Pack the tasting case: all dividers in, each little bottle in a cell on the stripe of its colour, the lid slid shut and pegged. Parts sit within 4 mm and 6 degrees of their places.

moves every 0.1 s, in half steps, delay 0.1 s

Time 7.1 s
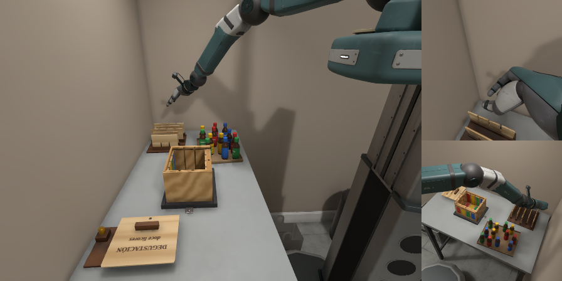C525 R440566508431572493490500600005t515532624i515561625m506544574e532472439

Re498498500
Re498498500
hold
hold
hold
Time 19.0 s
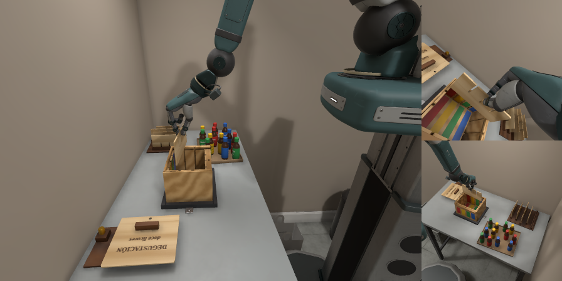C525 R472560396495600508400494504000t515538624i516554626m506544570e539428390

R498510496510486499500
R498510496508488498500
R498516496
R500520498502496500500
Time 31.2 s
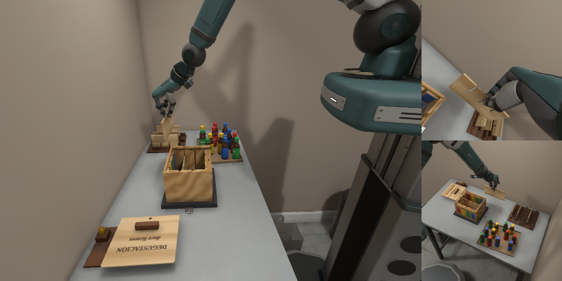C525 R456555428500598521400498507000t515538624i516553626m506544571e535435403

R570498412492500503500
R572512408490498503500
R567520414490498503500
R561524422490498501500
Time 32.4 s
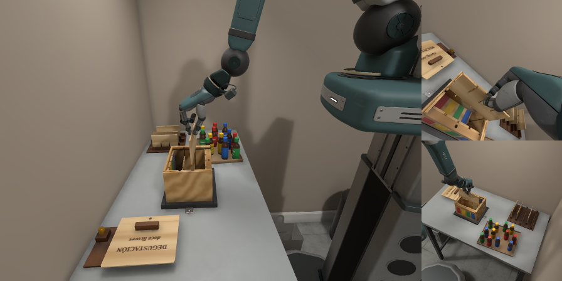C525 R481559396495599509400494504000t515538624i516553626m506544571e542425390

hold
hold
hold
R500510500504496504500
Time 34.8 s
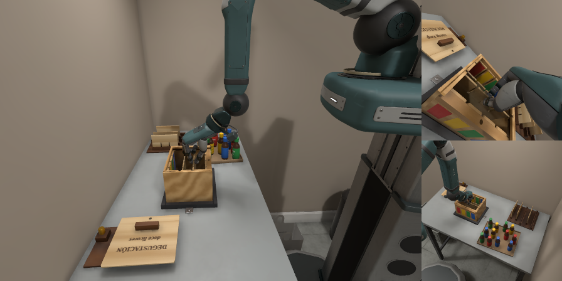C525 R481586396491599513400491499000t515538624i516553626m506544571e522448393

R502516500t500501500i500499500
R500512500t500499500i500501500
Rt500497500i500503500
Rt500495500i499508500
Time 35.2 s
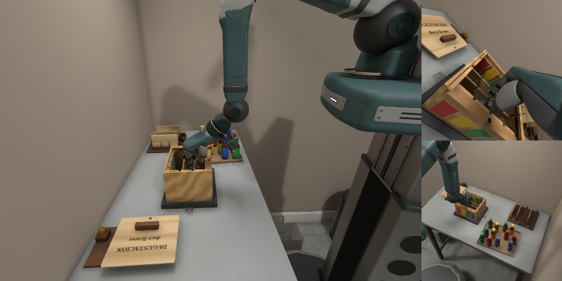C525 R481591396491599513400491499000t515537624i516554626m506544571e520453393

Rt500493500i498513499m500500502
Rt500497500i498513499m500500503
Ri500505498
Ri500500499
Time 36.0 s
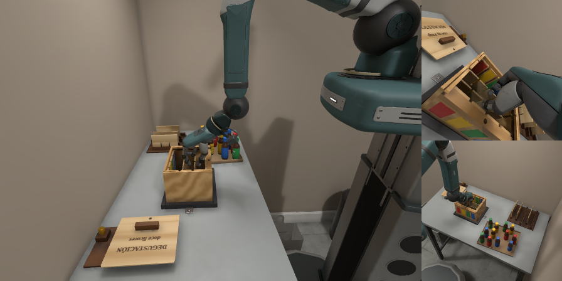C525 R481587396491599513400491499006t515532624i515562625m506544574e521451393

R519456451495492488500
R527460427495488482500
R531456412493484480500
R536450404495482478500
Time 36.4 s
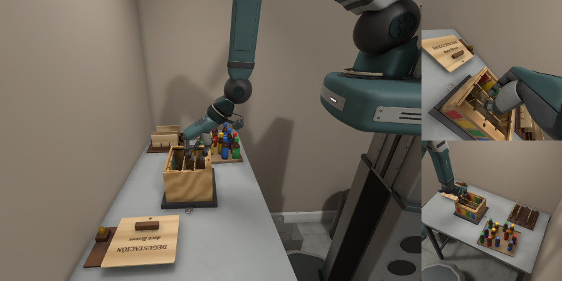C525 R485578387498599510400498494006t515532624i515562625m506544574e528438387

R538450400495480476500
R538458396498480474500
R539466392498480474500
R539476388500478474500
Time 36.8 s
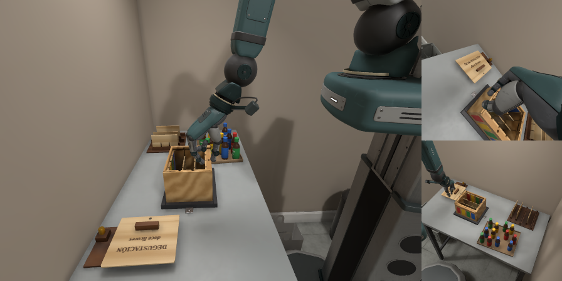C525 R495567365515598509404517478006t515532624i515562625m506544574e539427375

R541486384502476474500
R541494386504476474500
R539498392505478476500
R531500414505484480500
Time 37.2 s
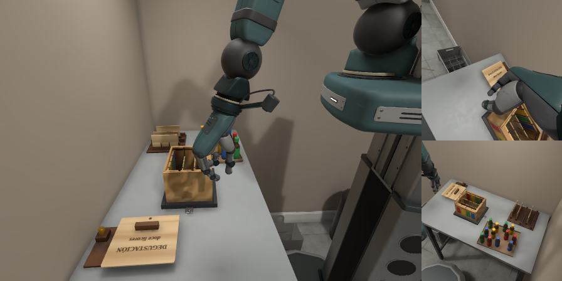C525 R503564345529595514412532465006t515532624i515562625m506544574e545425364

R522502441503490488500
R512502467502494494500
R507500482
hold
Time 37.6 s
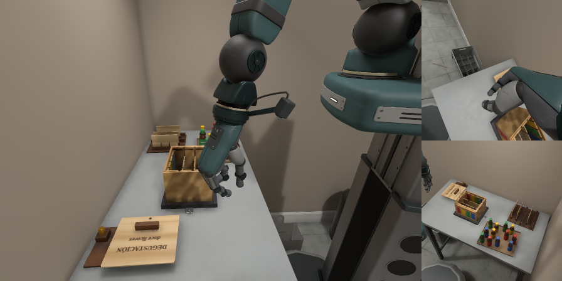C525 R508564333537591519419542458006t515532624i515562625m506544574e546426357

R502500496500500500500
hold
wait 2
B500500498
B500500491
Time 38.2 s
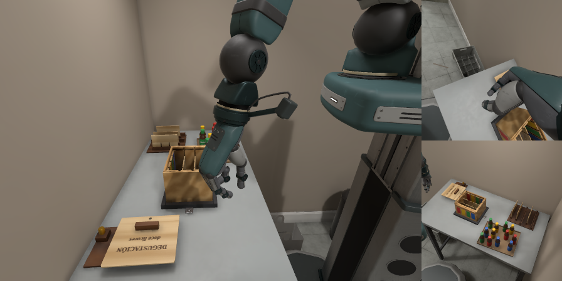C525 R508564332537591520420542458006t515532624i515562625m506544574e546426356

B499500480
R498500502 B499500469
B499500460
R500500502 B498500451
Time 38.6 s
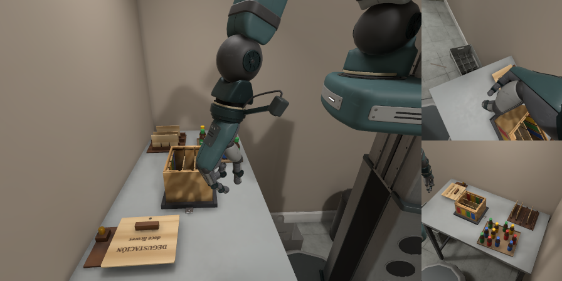C525 R506564337538591518418542462006t515532624i515562625m506544574e545426359

R500500502 B498500443
B498500436
B498500430
R500500502 B497500425
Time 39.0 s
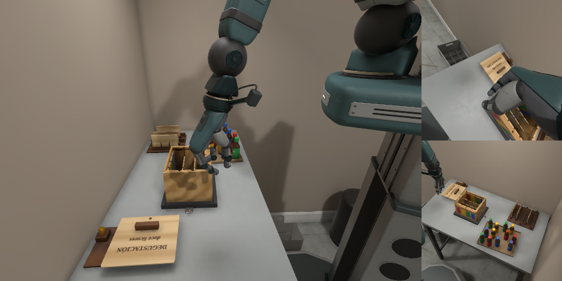C525 R502564352540591512413542474006t515532624i515562625m506544574e544426370

B497500421
B497500418
B497500417
B497500417
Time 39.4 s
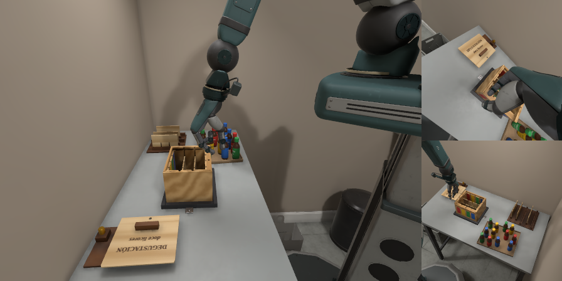C525 R500564379542591502409542496006t515532624i515562625m506544574e545426385

B497500418
B497500422
B497500426
B498500432
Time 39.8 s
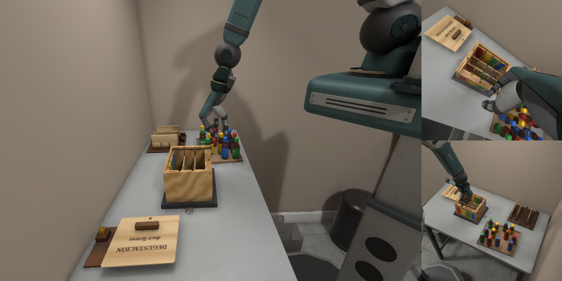C525 R504564402541591493411542516006t515532624i515562625m506544574e549426399

B498500438
B498500446
B498500454
B499500464
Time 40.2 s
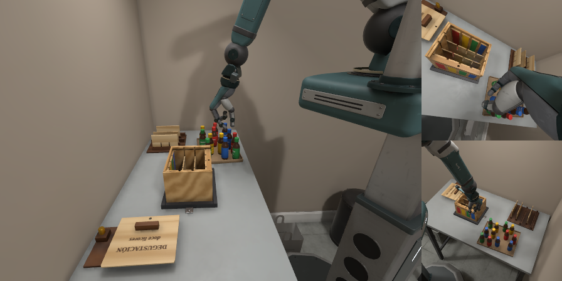C525 R512564424539591484416542534006t515532624i515562625m506544574e555426410

R500500500 B499500474
B499500484
R498500498
hold
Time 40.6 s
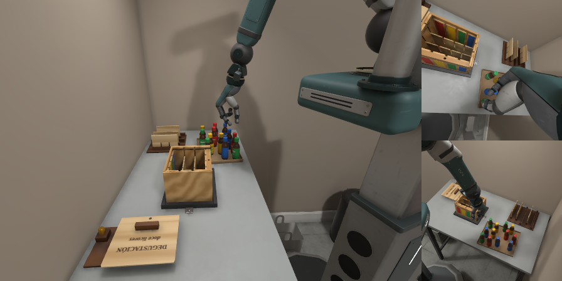C525 R517564431538591481419542541006t515532624i515562625m506544574e559426414

hold
hold
R498500504500502502500
R479506521502510506500
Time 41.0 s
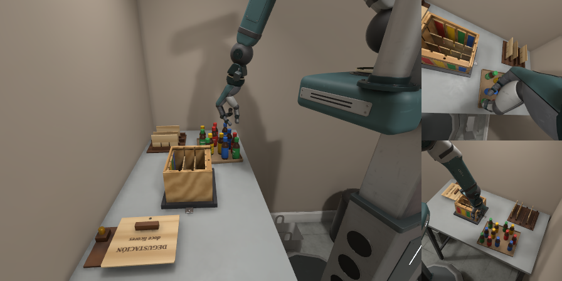C525 R517564431537591481419542541006t515532624i515562625m506544574e559426414

R455512539501522512500
R434518560503532520500
R421522573504538526500
R415524579502538528500
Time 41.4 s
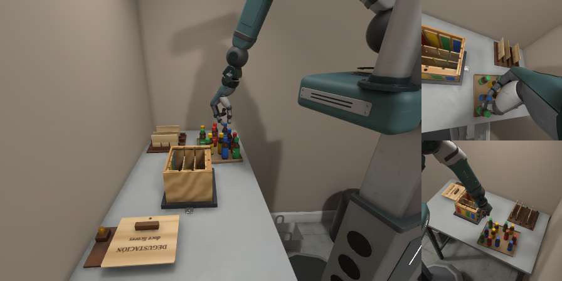C525 R508567439527594477423535553006t515532624i515562625m506544574e556430418

R415524579502538528500
R415524581502538530500
R415524581502536532500
R415526581500534532500
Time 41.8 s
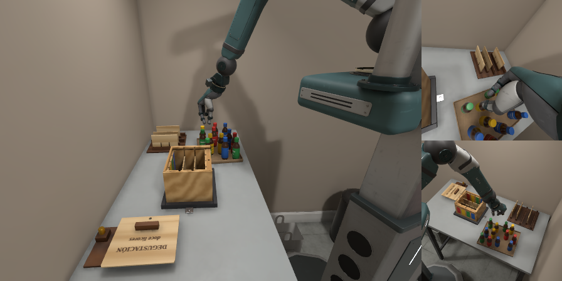C525 R488572455501597474435520573006t515532624i515562625m506544574e549441425

R415526579500534532500
R415526579498532534500
R417526579498530534500
R417526579498530536500
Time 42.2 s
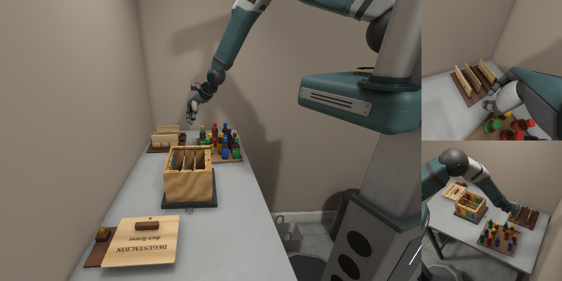C525 R469577471473593476451508587006t515532624i515562625m506544574e543455432

R415528579496528536500
R417528577496526536500
R423526573496524534500
R440520556496518528500
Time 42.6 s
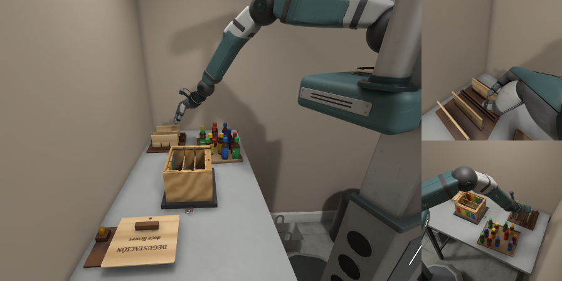C525 R450582487447583481469502595006t515532624i515562625m506544574e539476437

R460514538497512520500
R479506523499506512500
R491502511
R500500508
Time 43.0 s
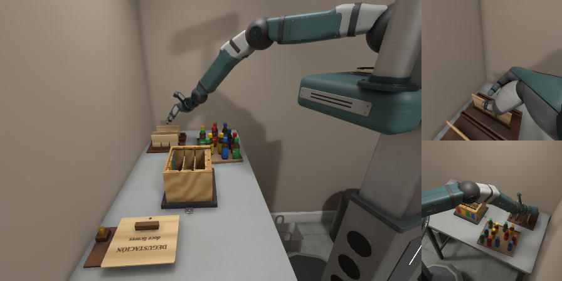C525 R440585496435574484478501597006t515532624i515562625m506544574e538491438

R502500504500502502500
hold
hold
hold
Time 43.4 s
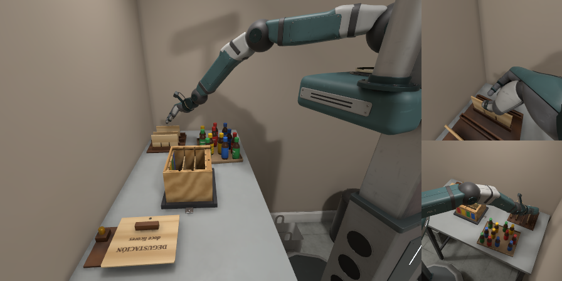C525 R439585497433573485478500598006t515532624i515562625m506544574e538492438

R502518502
R504536504
R504538502
R502526500t500504500i501496500
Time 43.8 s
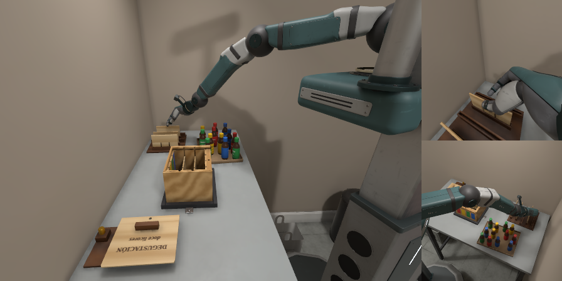C525 R440589497433573485479500598006t515532624i515562625m506544574e538496438

R500516500
R500510500t500504500i501496500
Rt500504500i500496500
Rt500504500i500496500
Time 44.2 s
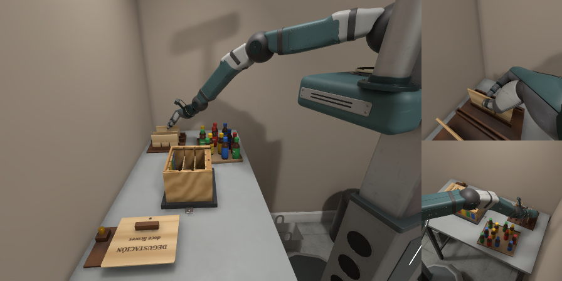C525 R440593497433573485479500598000t515536624i516558625m506544574e539501438

R500500502t500504500i500495500
Rt500504500i501495500
Rt500502499i501497499
R500496498m500500498
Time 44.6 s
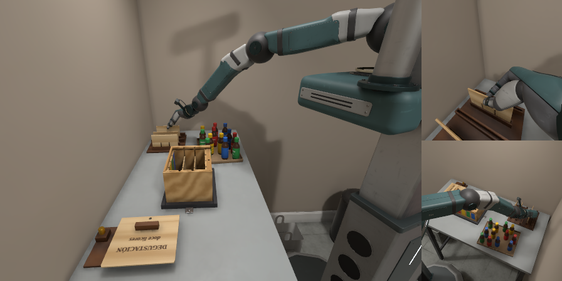C525 R440593497433573485479500598000t516538625i516555626m506544574e539501438

R500478498i500499499m500500497
R500456500
R502438500
R502424500
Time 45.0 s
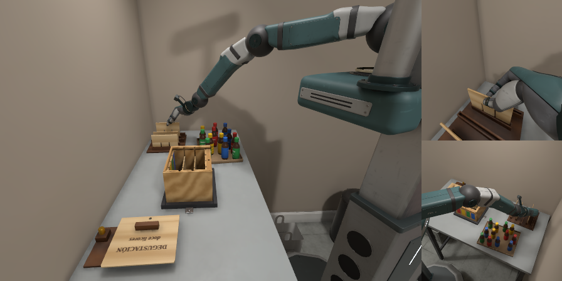C525 R440587497433573485479500598000t515538624i516555626m506544571e538496438

R500404500
R498392500
R500406498
R500434498
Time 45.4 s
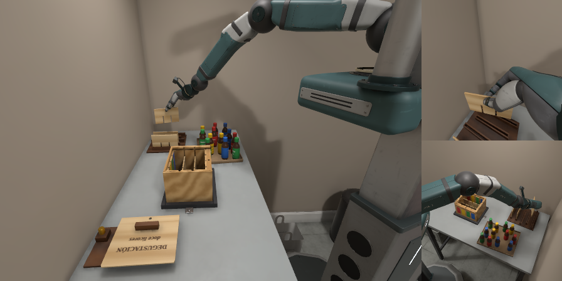C525 R440570498433573486479500598000t515539624i516555626m506544571e539478438

R498466500
hold
hold
R500500498
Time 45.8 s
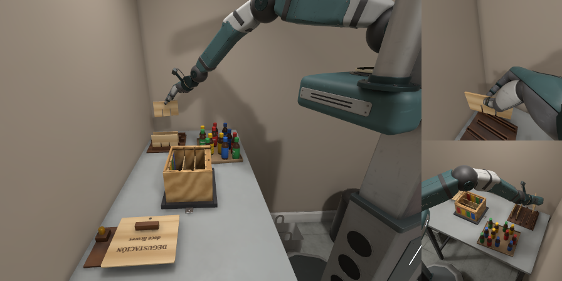C525 R440561497433573485479500598000t515539624i516555626m506544571e540471437

hold
B500500499
B496500497
R500500500 B490500492
